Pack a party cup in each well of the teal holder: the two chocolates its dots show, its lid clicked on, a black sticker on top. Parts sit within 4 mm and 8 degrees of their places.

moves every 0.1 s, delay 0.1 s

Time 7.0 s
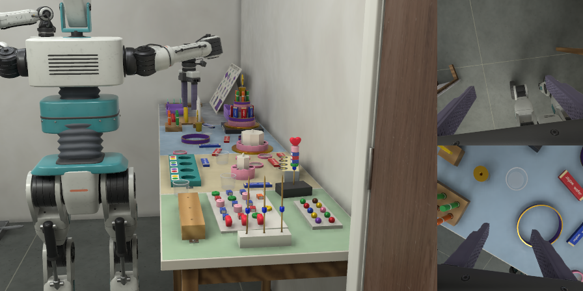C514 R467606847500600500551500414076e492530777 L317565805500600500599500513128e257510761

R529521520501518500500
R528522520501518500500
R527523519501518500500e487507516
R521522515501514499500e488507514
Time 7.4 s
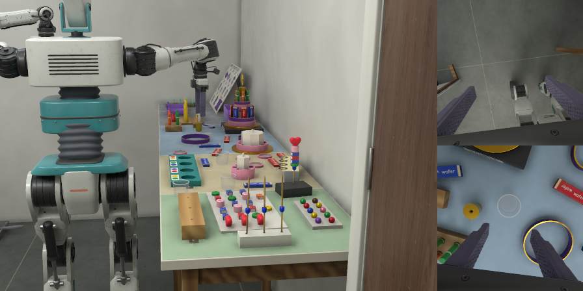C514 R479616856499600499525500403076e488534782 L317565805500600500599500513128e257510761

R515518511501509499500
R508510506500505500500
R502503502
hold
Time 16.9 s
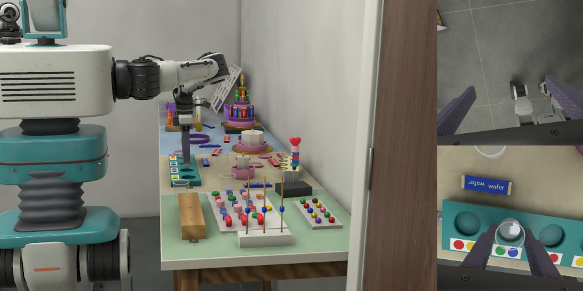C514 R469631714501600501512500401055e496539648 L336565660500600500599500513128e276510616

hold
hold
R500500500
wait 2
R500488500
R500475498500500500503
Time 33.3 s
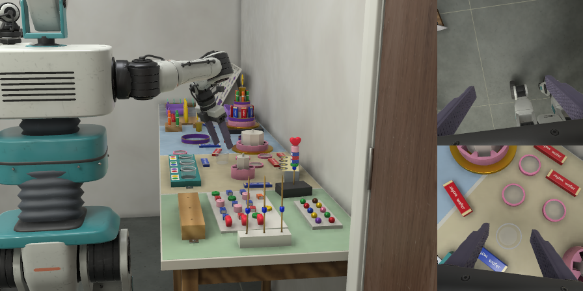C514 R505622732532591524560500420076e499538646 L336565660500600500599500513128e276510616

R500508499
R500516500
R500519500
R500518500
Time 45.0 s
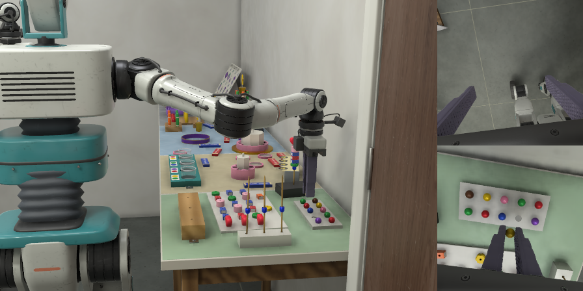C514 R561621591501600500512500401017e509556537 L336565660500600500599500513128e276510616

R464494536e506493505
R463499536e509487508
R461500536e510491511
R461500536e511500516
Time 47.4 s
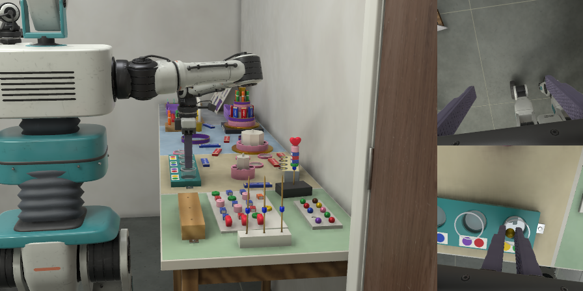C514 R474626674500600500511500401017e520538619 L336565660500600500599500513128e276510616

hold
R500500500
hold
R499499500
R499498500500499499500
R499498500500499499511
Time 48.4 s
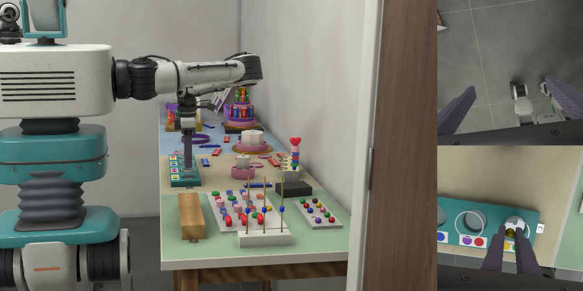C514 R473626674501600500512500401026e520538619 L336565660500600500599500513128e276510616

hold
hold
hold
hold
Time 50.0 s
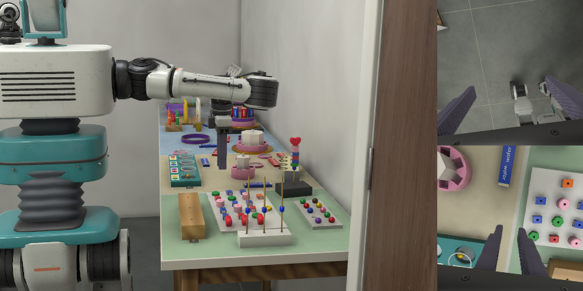C514 R504619648500600501512501401028e527548578 L336565660500600500599500513128e276510616

R541500465e488512457
R541500466e487509462
R541500466e487504467
R540500466e487502470
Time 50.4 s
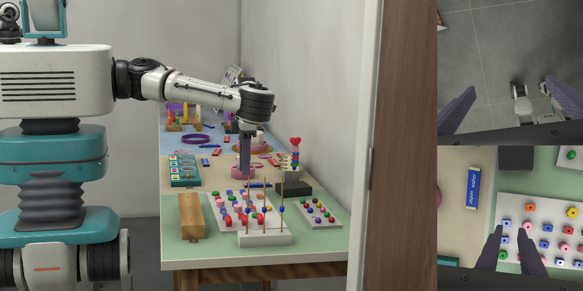C514 R522619633500600501512501401028e522552559 L336565660500600500599500513128e276510616

R540500465e487502474
R541500465e488501478
R541501466e490498482
R540501466e492497486
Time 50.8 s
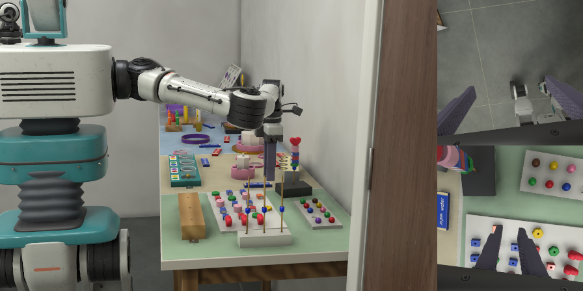C514 R542620616500600500512501401028e515553545 L336565660500600500599500513128e276510616

R540500466e494498490
R541500466e496500494
R541500465500500500500
R540502465
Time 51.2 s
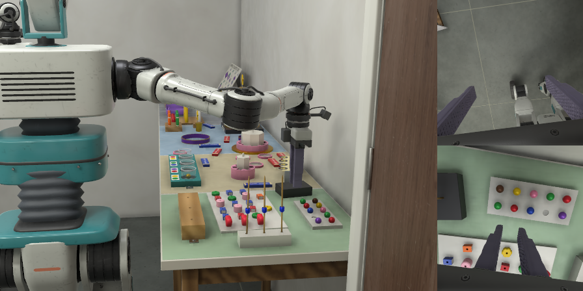C514 R558620603500600500512501401028e513553542 L336565660500600500599500513128e276510616

R539506467
R537511470e504502506
R526517479499500499500e503508507
R514520489
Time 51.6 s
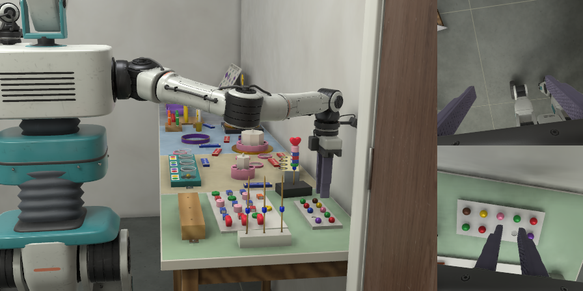C514 R574623588499600501512501401028e514552543 L336565660500600500599500513128e276510616

R506513496
hold
R500500501
hold
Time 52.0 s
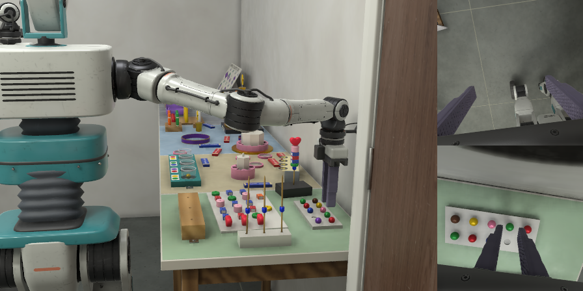C514 R576627587500600500512500401028e515554545 L336565660500600500599500513128e276510616

R500502500
R500509500
R500515500500500499500
R500516501
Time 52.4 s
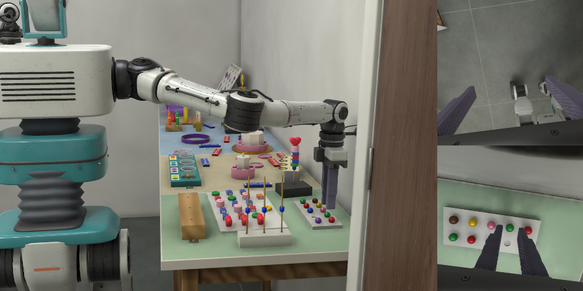C514 R576631587500600500512500401028e514555545 L336565660500600500599500513128e276510616

R500514500
R500511500
R500508500
R500504501
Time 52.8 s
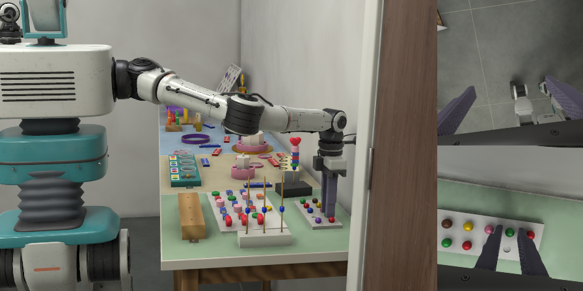C514 R576636587501600500512500401028e514556545 L336565660500600500599500513128e276510616

hold
hold
R500500500500500500486
hold
hold
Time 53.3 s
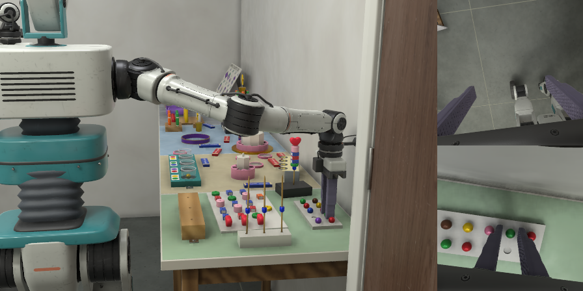C514 R576636587501600500512500401028e514557545 L336565660500600500599500513128e276510616

hold
hold
hold
R500491500
R499481500e500494497
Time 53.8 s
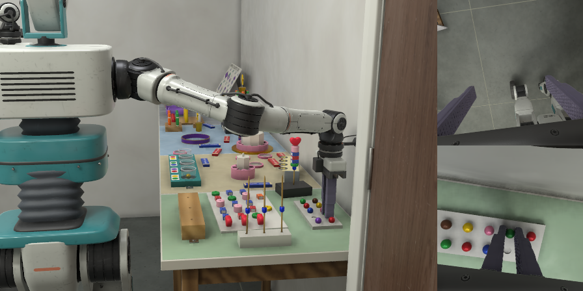C514 R576636587501600500512500401017e514557545 L336565660500600500599500513128e276510616

R496472503e499492495
R491467507e498491494
R480468516
R469475525
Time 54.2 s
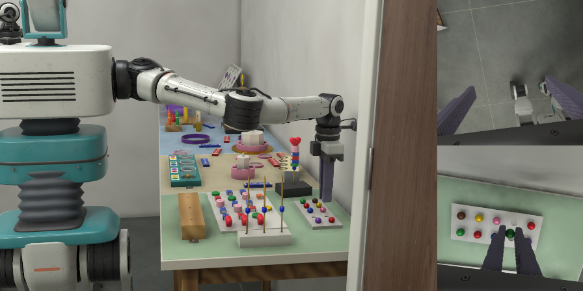C514 R572622591501600500512500401017e513552542 L336564660500600500599500513128e276510616

R462485530
R460494533e499502499
R459499534e501506503
R458501534e504504507
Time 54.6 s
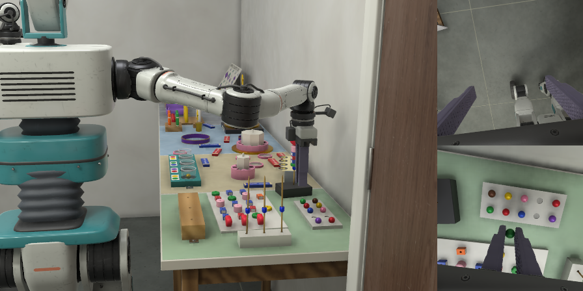C514 R557618602502600500512500401017e513551541 L336565660500600500599500513128e276510616

R458501534e506503510
R458500534
R459500534
R459500534e511501519
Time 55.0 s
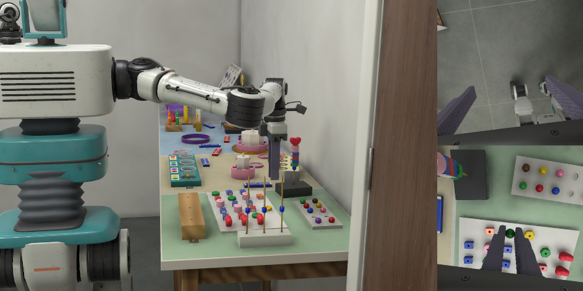C514 R539618617501600500512499401017e515552545 L336565660500600500599500513128e276510616

R458500534e512502523
R458500534e513500527
R459500534e514497531
R459500534
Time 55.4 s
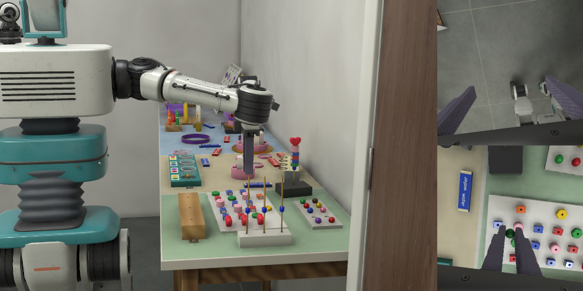C514 R518618634501600500512500401017e522552559 L336565660500600500599500513128e276510616

R459500533
R458500533
R458500534
R459500534
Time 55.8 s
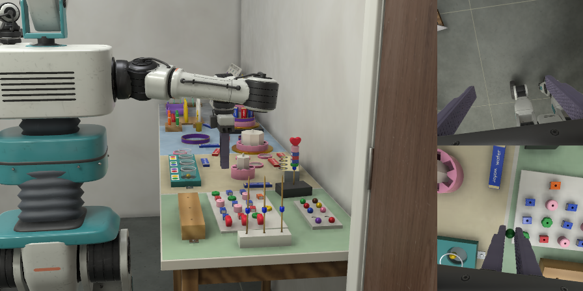C514 R502618647501600499512499401017e526548573 L336565660500600500599500513128e276510616

R459500534
R459501533
R460506532
R463512530
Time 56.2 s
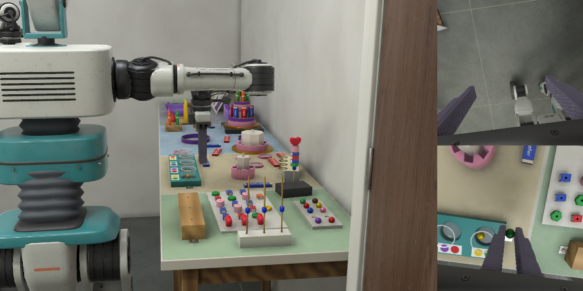C514 R482619663501600499512499401017e525540604 L336565660500600500599500513128e276510616

R474517522
R486519512e492496520
R495513504e497496507
R499504501501500501500
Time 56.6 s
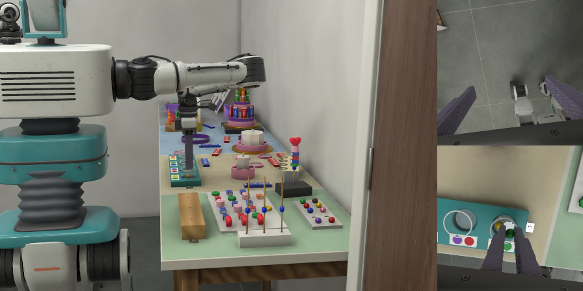C514 R474626669501600499512499401017e522538615 L336565660500600500599500513128e276510616

hold
hold
R500499500500500500511
hold
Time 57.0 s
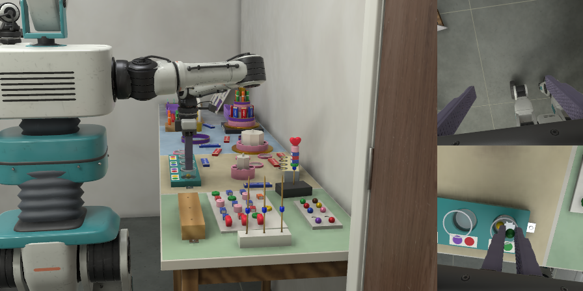C514 R474626669500600500512500401017e522538615 L336565660500600500599500513128e276510616

R500500501
hold
hold
hold
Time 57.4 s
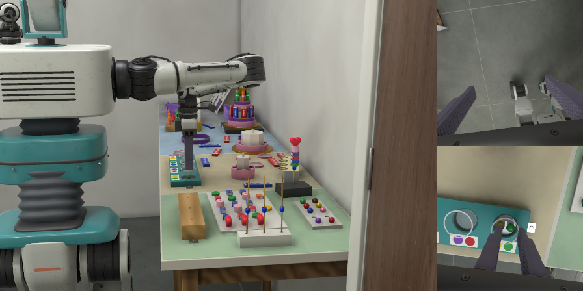C514 R474626669500600500512500401028e522538615 L336565660500600500599500513128e276510616

hold
hold
R500496500
R501492499
R507488493
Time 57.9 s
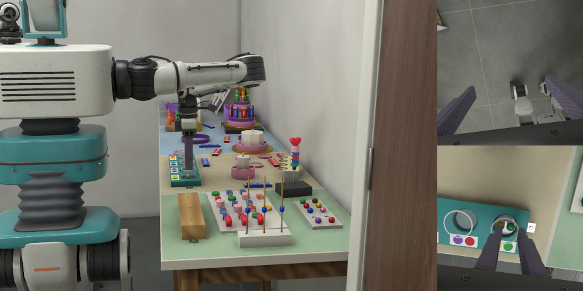C514 R474625669500600500512500401028e522538615 L336565660500600500599500513128e276510616

R514486486
R524489476
R533493467
R537497463
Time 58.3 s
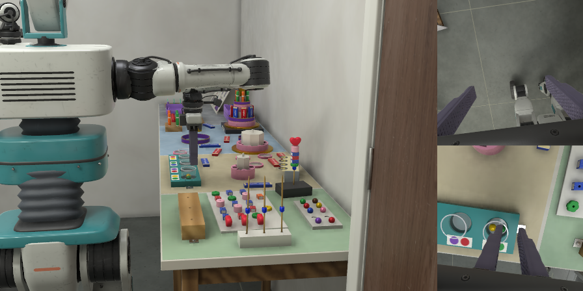C514 R482620661500600500512500401028e527542598 L336565660500600500599500513128e276510616

R537499463
R537501463e498517443
R536501463e493518445
R537500463
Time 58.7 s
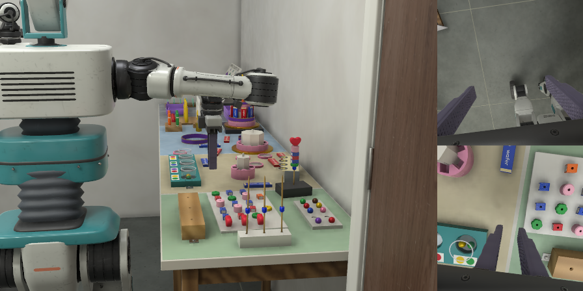C514 R497619647500600500512500401028e527547578 L336565660500600500599500513128e276510616

R537500463
R537500462
R537500462e482505460
R537500463e481506463
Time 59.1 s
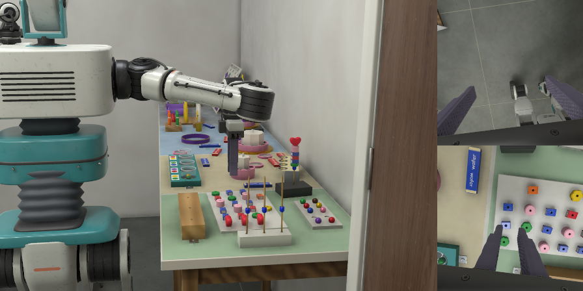C514 R513619631500600500512500401028e521551556 L336565660500600500599500513128e276510616

R537501464e481503467
R537501463e482500472
R537500463e484498477
R536500463e486497481
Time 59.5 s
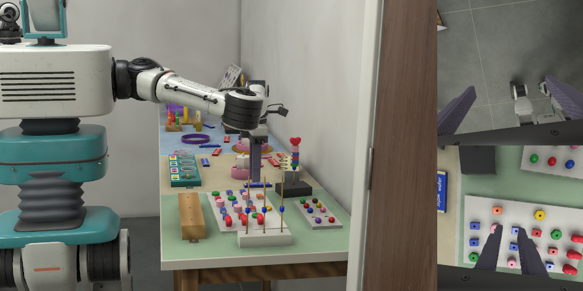C514 R531620613500600500512500401028e511553539 L336565660500600500599500513128e276510616

R537500464e488498485
R537500464e490497488
R537500463e492495490
R537500463e494497493
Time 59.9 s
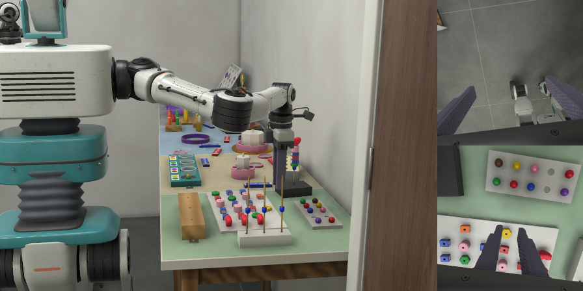C514 R545619599500600500512500401028e507552534 L336565660500600500599500513128e276510616

R536502463e497497496
R535507464e499500499
R533511467e501504502
R523517478
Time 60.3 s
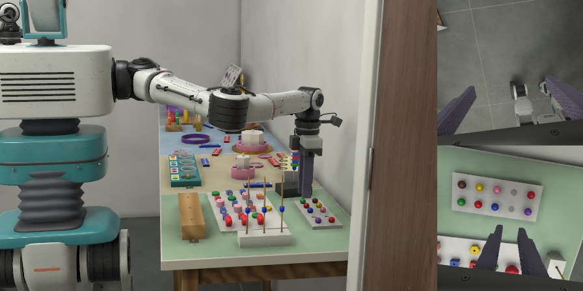C514 R563621581500600500512500401028e506552532 L336564660500600500599500513128e276510616

R513520488
R505512495
R501504499
hold
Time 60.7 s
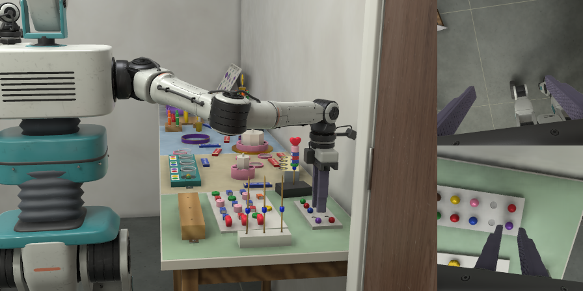C514 R568627576500600500512500401028e506553533 L336565660500600500599500513128e276510616

hold
R501508502
R501516503
R501517502
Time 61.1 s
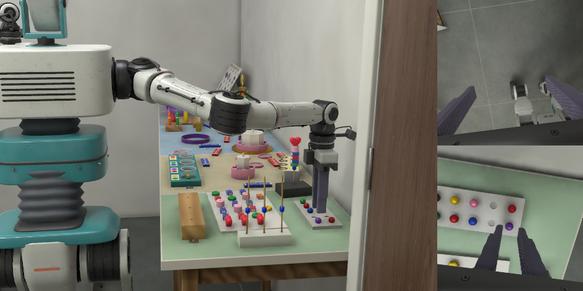C514 R568630576500600500512500401028e506555534 L336565660500600500599500513128e276510616

R500514500e502500502
R500511500e502497501
R500508500e502496501
hold
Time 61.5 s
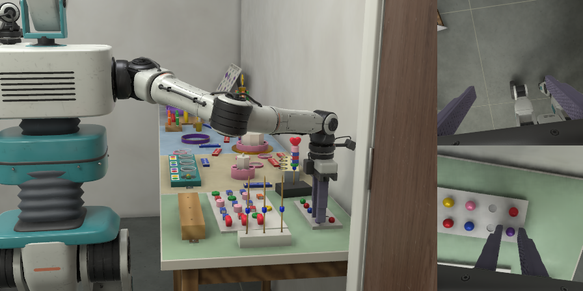C514 R568635576500600500512500401028e507554534 L336565660500600500599500513128e276510616

hold
hold
R500500500501500500486
hold
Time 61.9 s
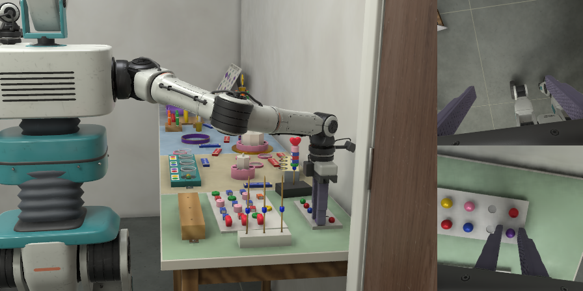C514 R568636576500600500512500401028e507554535 L336565660500600500599500513128e276510616

hold
hold
hold
hold
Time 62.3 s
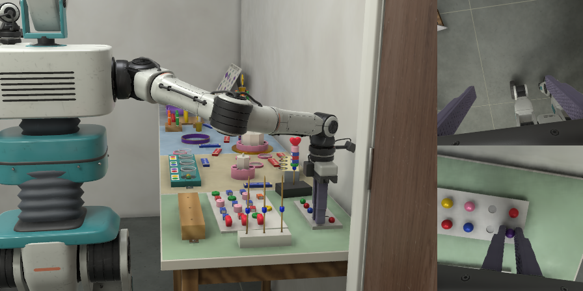C514 R568636576500600501512501401017e507554534 L336565660500600500599500513128e276510616

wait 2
R500491500
R499481501
R497472504
R493467509
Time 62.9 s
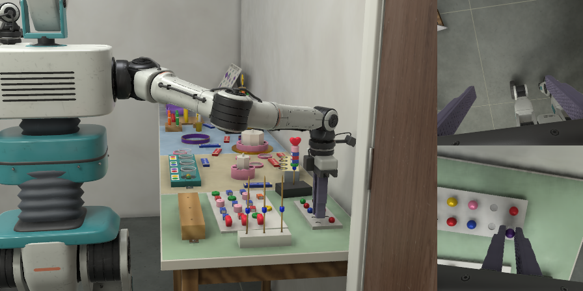C514 R568631577501600501512500401017e507552534 L336565660500600500599500513128e276510616

R484469520e500489498
R475476531e502493501
R470486538e504497504
R467494540500500501500e507500508
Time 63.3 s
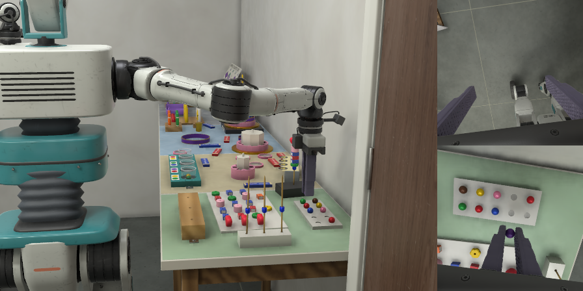C514 R560619587501600500512500401017e507547533 L336565660500600500599500513128e276510616

R467499541e510501512
R467500541e512501515
R466500542e513502517
R466500542e514502519
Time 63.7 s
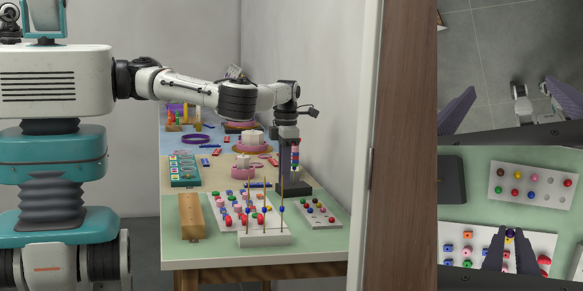C514 R545618605500600500512500401017e510547537 L336565660500600500599500513128e276510616

R467500541e516501524
R467500541e517500528
R467500541e517501531
R467500541e517499536
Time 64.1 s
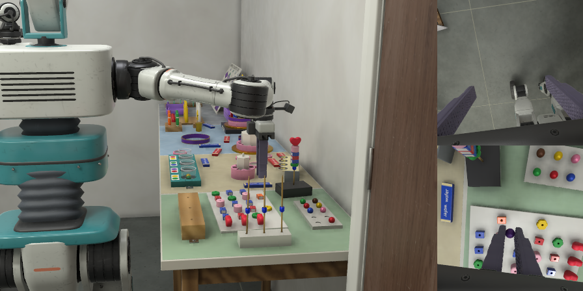C514 R530618623500600500512500401017e517547547 L336564660500600500599500513128e276510616

R467500541e516499538
R467500542e515497542
R467500542e513496544
R467500541e510494546
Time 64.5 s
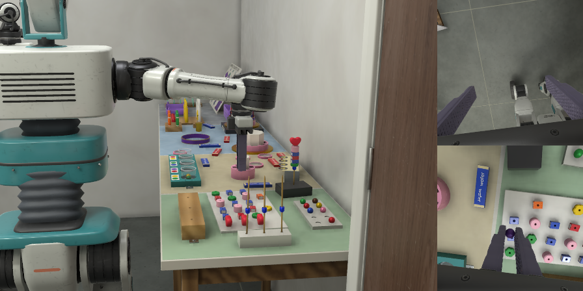C514 R516618641500600500512500401017e524546564 L336565660500600500599500513128e276511616

R467500541e506494550
R467500541
R467500542
R467500541
